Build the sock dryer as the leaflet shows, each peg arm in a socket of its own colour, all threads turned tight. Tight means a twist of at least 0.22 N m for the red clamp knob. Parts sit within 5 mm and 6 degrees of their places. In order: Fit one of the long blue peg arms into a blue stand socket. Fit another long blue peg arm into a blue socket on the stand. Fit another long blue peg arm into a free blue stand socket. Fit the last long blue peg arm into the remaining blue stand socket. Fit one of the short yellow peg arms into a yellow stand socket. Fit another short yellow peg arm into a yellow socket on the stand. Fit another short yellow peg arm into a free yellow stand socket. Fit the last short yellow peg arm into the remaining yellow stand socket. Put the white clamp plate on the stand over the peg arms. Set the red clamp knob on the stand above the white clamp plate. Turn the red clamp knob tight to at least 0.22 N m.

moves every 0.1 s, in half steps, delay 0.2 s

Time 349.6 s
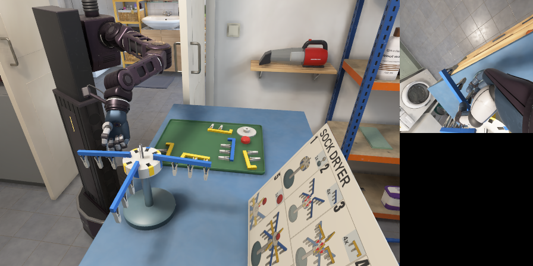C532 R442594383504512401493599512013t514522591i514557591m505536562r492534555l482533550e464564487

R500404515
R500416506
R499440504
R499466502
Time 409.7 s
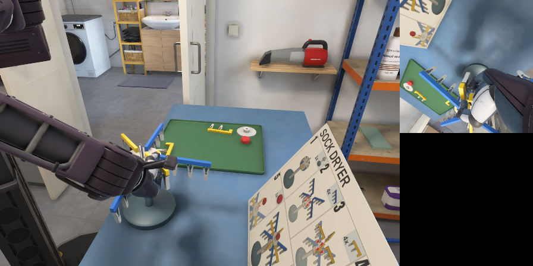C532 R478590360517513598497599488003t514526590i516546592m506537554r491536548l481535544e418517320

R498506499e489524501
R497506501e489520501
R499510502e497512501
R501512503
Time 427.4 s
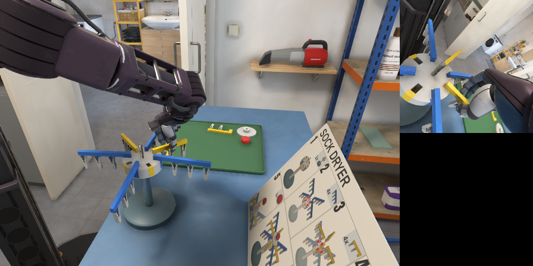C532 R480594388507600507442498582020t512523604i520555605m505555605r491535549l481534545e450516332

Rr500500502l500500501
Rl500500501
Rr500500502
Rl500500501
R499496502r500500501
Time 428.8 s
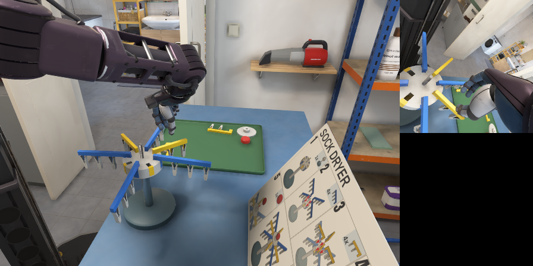C532 R480581388507600507442499582022t512522604i520557605m505557605r491534555l481534549e445516329

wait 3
Rt500499501i500502501m500499500
Rt500492502i499509502m500494497
Rt500481502i497521502m499482481
Rt500473499i496526499m500481467
Rt501475497i494523496m500488464
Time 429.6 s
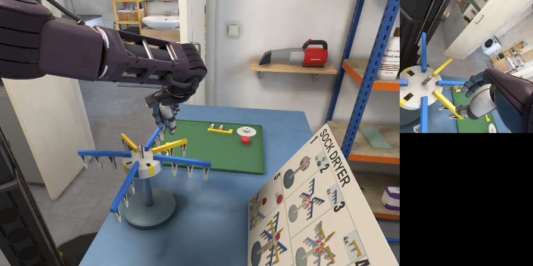C532 R480581388507600507442498582025t512520605i520560606m505555604r491534555l481534549e445516329

Ri495513496
Rt500492498m501500489
Rm500500496
hold
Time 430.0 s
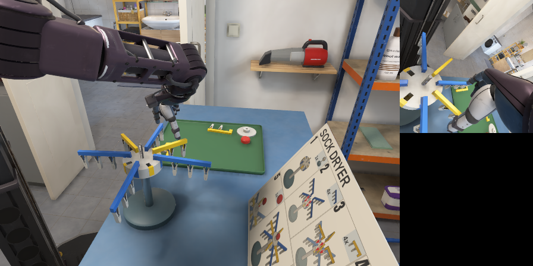C532 R480581388507600507442498582057t513493604i514587604m505537566r491534555l481534549e445516329

hold
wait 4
R513502500492504498500t500508500i499491499l501499501
R528504496483508495500t501513497i500483491
R558510495468512488500t500516490i500483488
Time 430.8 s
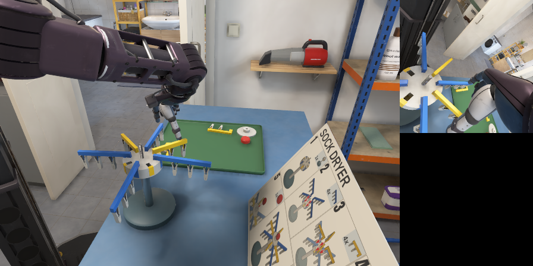C532 R480581388507600507442498582061t512490603i513589604m505537562r491534555l481534549e445516329

R583518497456518480500t500513488i501488489
R604522503448522471500t500511490i501490495
R615522515450526465500t501511495i501490499
R616522532458526460500t501510498
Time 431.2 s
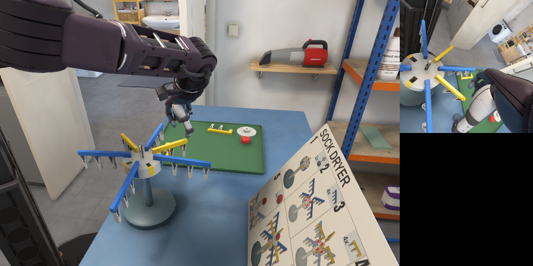C532 R491584386514598487450518584034t513507596i513569593m505537562r491534555l482533550e452515334

R613524548466526456500t501505499i501495500
R602526568477524453500i500496500e572502585
R593530584485522453500e567504594
R579532596495518455500t500501500
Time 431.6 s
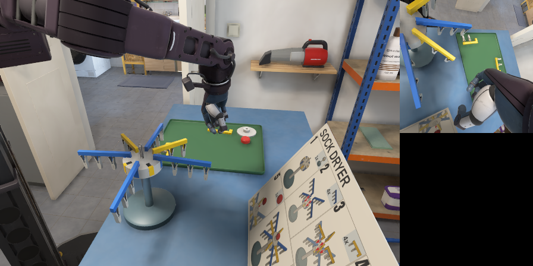C532 R514588390531584455474553581018t514518591i514560592m505537562r491534555l482533550e467515347

R565536606504516455500t500503500
R548540614513514460500t500502500
R532544617518510464500t500502499i501496498m500500499l500500499
R517548621523508467500t500502500i500500499m501500500l501500500
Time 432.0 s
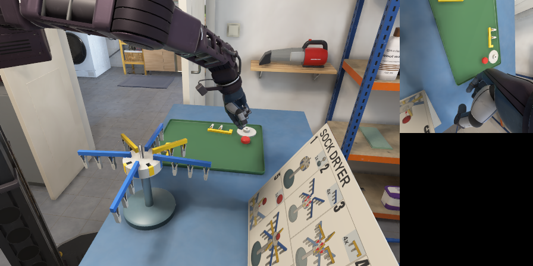C532 R532594408547569446503561580016t514519591i514557592m505537562r491534555l482533550e478517366

R503550623528508471500t500502500i500498499l501500500
R491552621531506476500i499502501m500500501l500500501
R479554619532504479500i500501501
R468554614533502483500e486566565
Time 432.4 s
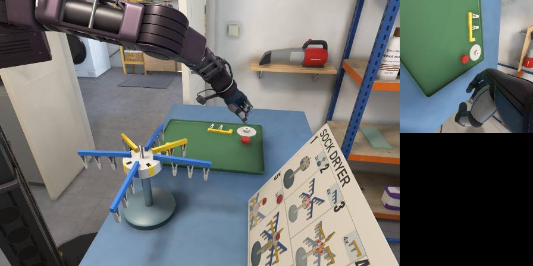C532 R537603431558565451521546586013t514521590i514556591m506537562r491534555l483533550e482527383

R459556611533502487500e478568564
R452556606535502490500e471570560
R445558602534502492500e465572558
R445552589531500495500
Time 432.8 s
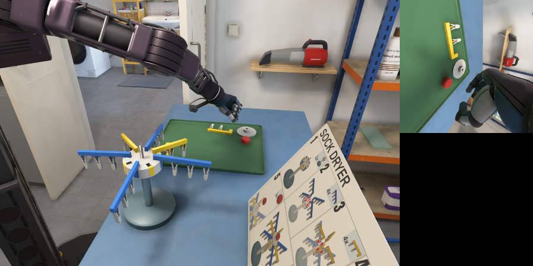C532 R532614455564568464528524593012t514522590i514557592m505537563r491534555l482533550e480540397

R446548579528500498500
R457534556521500500500
R470522535513500500500
R484510516
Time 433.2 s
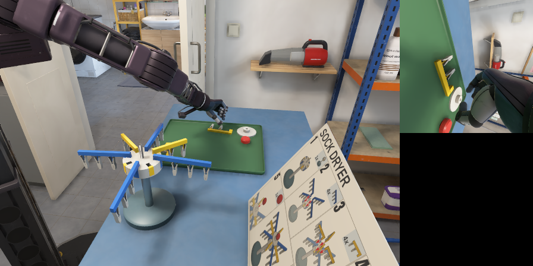C532 R522625473566572478530503595012t514522590i514557592m505537563r491534555l482533550e472553408

hold
hold
hold
hold
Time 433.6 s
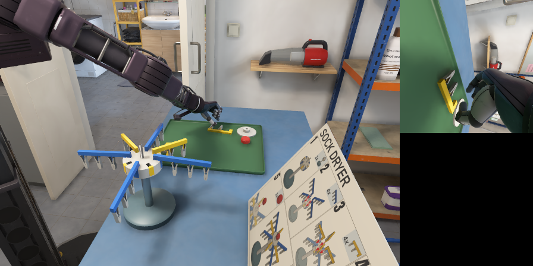C532 R518629478566573482530497595012t514522590i514557592m505537563r491534555l482533550e469557411

hold
R496498499
hold
R496498499
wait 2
R497504501
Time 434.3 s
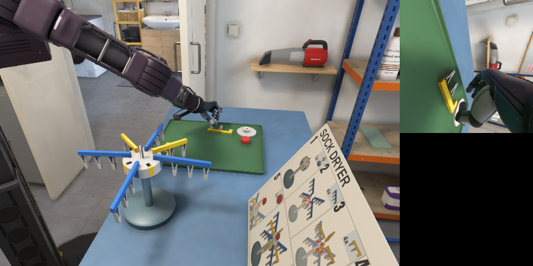C532 R518628478566573482530497595012t514522590i514557592m505537563r491534555l482533550e469557410

R496512501
R496524501
R496534501
R495538503502500501500
R494536500
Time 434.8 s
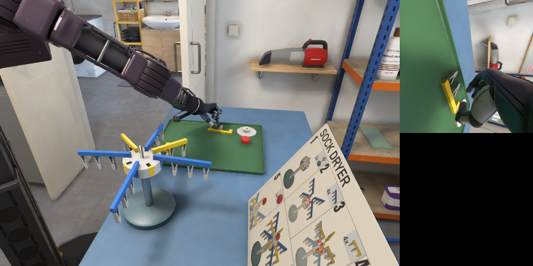C532 R518631478566573481530497595012t514522590i514557592m505537563r491534555l482533550e468559411

R494528500
R496518501
hold
R497504501
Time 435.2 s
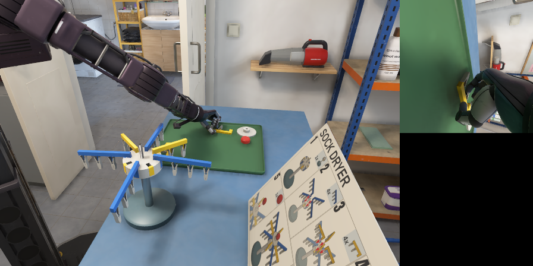C532 R517638478565574482530497595012t514522590i514557592m505537563r491534555l482533550e464563415

hold
hold
Rt502504501i501495500
hold
Rt501504501
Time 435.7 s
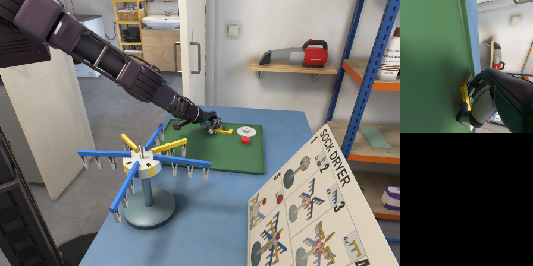C532 R517639478565573482530496595012t513523590i514557591m505537563r491534555l482533550e463563416

Ri500495500
Rt501502500i500495500
hold
Rt501497500i500495500
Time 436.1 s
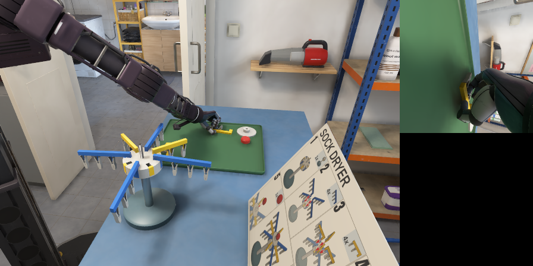C532 R517639478565574482530496595006t513526590i515553592m505537563r491534555l482533550e463563416

Ri501495500
hold
R497504497i501495500
Ri501495500
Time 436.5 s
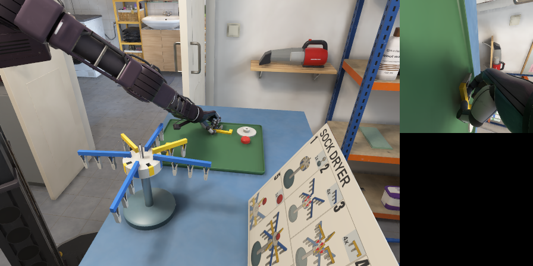C532 R517639478565574482530496595006t514525590i515549592m505537563r491534555l482533550e463563416

Ri500495500
Ri500495500
Rt500503499i500498499m500500499l500500499
Rt501507498i501495497m500500497r500500498l500500498
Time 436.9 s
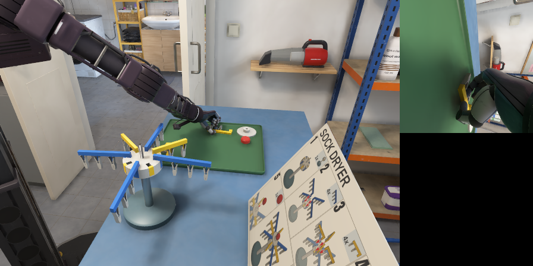C532 R517639478565574482530496595005t514523590i516546592m505537563r491534555l482533550e463563416

Rt501509496i501493495l501500498
Rm500500497r500500498l501500498
Rt501508497i502491496m500500497r500500498l501501498
Rr500500498
Rm500500497r500500498l500500498
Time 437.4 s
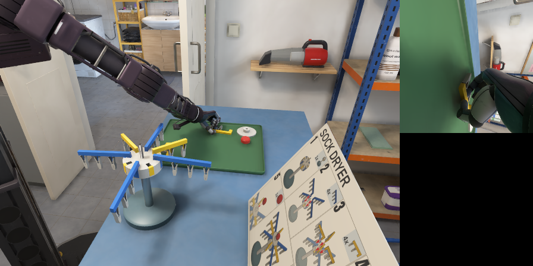C532 R517639478565574482530496595003t514526590i515547591m505537560r491534553l482533548e463563416

hold
Rm500500497r500500498l500500498
R496504499498500499500
R496498499
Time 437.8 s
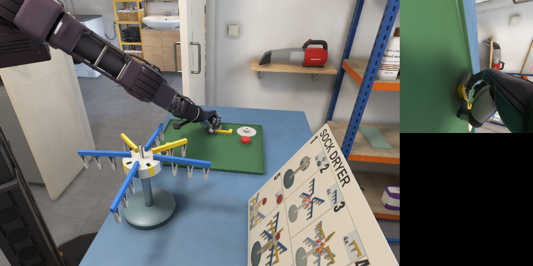C532 R518638478566573482530496595003t515526590i519546591m505537556r492534551l482533546e463563416

R497482497m500501498r500501498l500501498
R498456493497500497500
R500426479492498491500
R499406458484494484500t502507497r500501499l500501499
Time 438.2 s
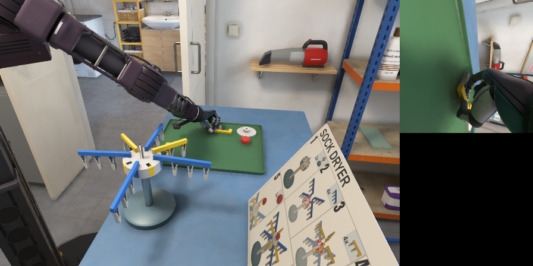C532 R517637478566573482530496595003t514526590i519546592m505537554r492534549l482534545e464563414

R501398437478492476500t502508496i498491494r500501499e548440421
R501402423472490470500
R499408416468488467500t502508496i498491494
R499410411467486466500
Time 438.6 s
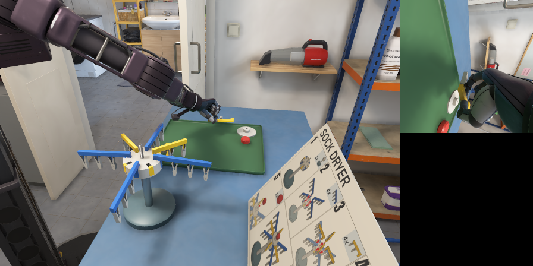C532 R518620470573565478527502596003t514526590i520545592m505538553r492535548l482535543e473554401

R496410406465486466500
R493410401461484465500
R488412400459482464500t502508496i502492495e498438405
R486416399459480464500e488440404
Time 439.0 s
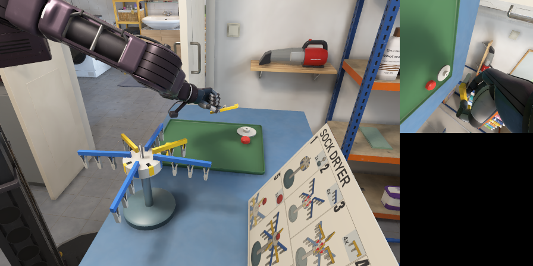C532 R519602453587541474520518596004t515526591i515546592m505538553r492536547l482535543e477543384

R482420398459478464500e476442398
R476426396457474463500e459444391
R471432392455472465500i500491494
R464440388453468464500
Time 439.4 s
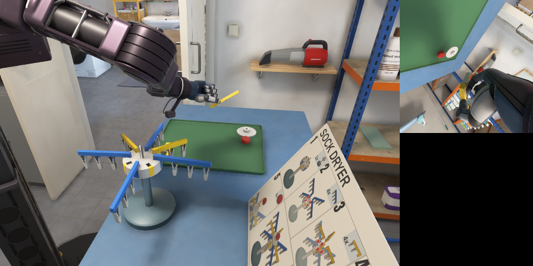C532 R517584433597512481513539591003t516526590i518546592m505538553r492536547l482535543e475531365

R457450384451464463500
R451460382448458465500t500508496i502492495
R445474382448454467500
R437488380445450468500
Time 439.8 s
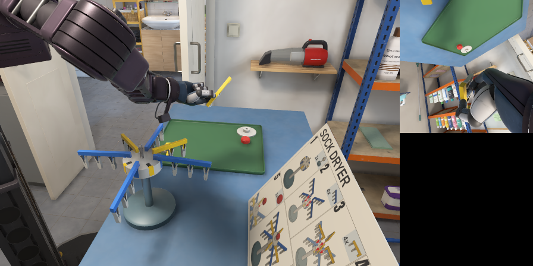C532 R511571411599485503507563577004t516526590i516546592m505538553r492536547l482535543e461520341

R430502382448448471500
R427512385448446477500e423426478
R424518390451444482500e461422498
R421520398454442487500e492428512
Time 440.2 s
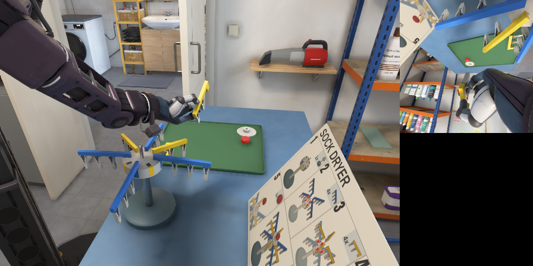C532 R498567388586472542503586552003t515526590i518546592m505538553r492536547l482535543e436506325

R416522400457440491500e506446514
R412526399459440496500e516464516
R413528403465442499500e536478520
R420528416470446503500e552494523
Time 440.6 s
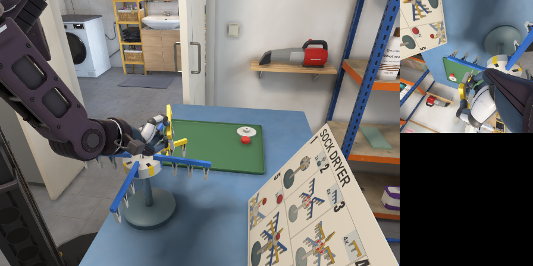C532 R482571368560483578498598522003t515526590i518546592m505538553r492536547l482535543e431492326

R435526433475456505500e554504521
R455520456484470503500e539510515
R474512477491482503500i500491495
R488506492t501506497i499492495
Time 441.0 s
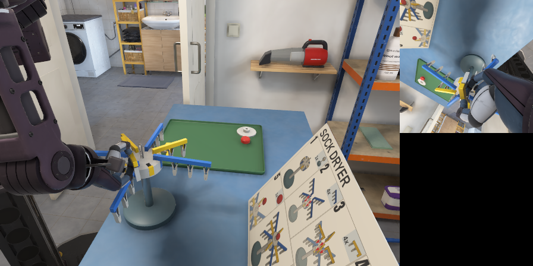C532 R465577351529503596494600499003t515526590i518546592m505538553r492536547l482535543e439489330

Rt501503499i499495497
Ri500496498
Rm500500501r500500501l501499501
hold
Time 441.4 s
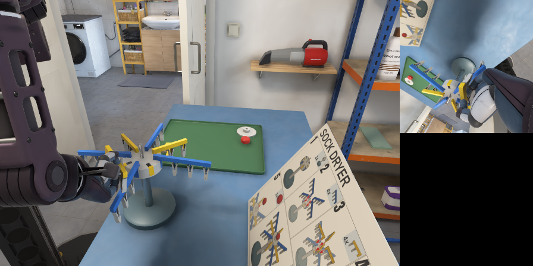C532 R461579348521507598493600495004t516526590i515546592m505538553r492536547l482535543e442490331

Rm500500502
hold
hold
hold
hold
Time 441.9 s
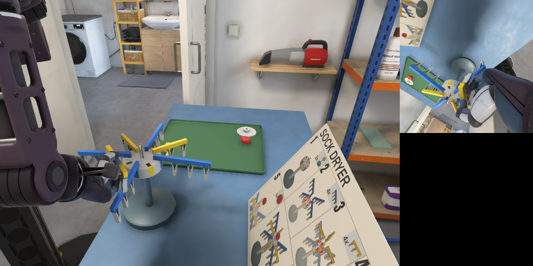C532 R461579348521507598493600495004t516526591i516546592m505538555r492536548l482534544e442490331

R503500505
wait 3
R511500512499498496500t499503499i501495497
R522500522497498491500
R545502537496498486500
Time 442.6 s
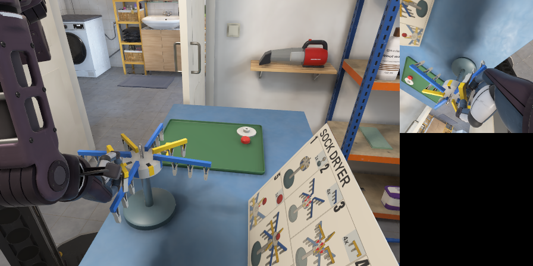C532 R462579348521507598493600495004t516526591i516546592m505538555r492536548l482534544e442490331

R559506546495498482500
R562520549495498482500
R553530540496500486500
R535538528t500505498i500494497m500500499
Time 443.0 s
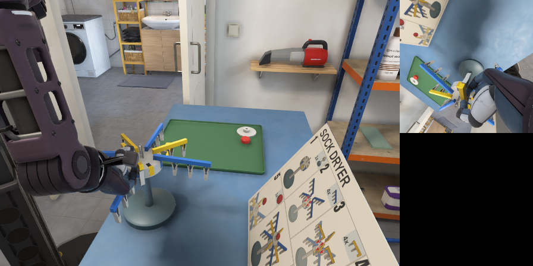C532 R469580354520507598502600493004t515526591i516546592m505538555r492536548l482534544e442491331

R518540516i501493496r500500499
R506532508498500499500i501494497m500500498l500501499
R499522502t500503498i501495497m500500499
Rm500500501l500500501
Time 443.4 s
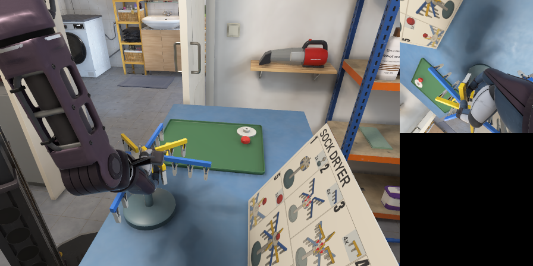C532 R477587360520507598508599491004t515526591i515546592m505538554r492536548l482534544e445497331

Rr500500501
hold
hold
R504500501500500506500
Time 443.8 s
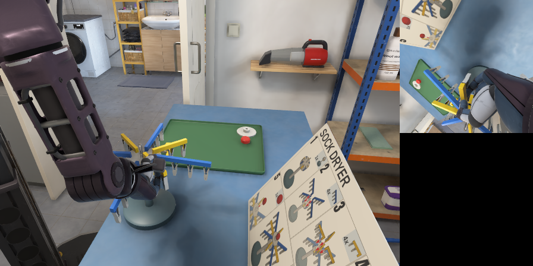C532 R477590360520508598508599490004t515526591i515546592m505538554r492535548l482535544e446500331

R506500500501500511500
R506504500
R502506501
R499510502
R499510502
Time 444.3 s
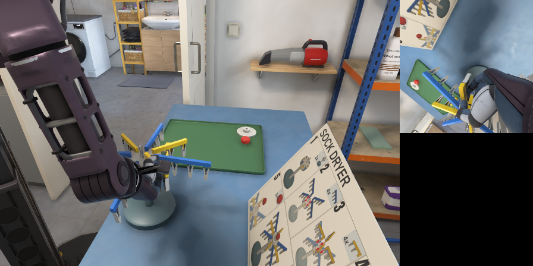C532 R478590359519508598503600491004t515526591i515546592m505538554r492536549l482535544e447500331

R499510504
R499510504
hold
hold
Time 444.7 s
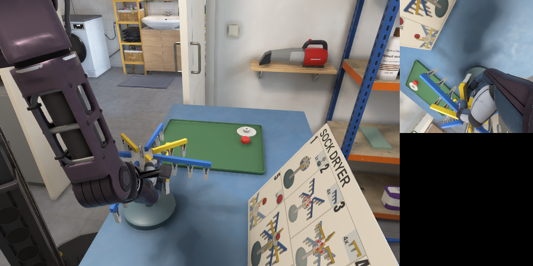C532 R478592359519508598503600491004t515526590i515546592m505538555r492536549l482535544e448502332

hold
R499502502
R501504503
R501508503502500501500
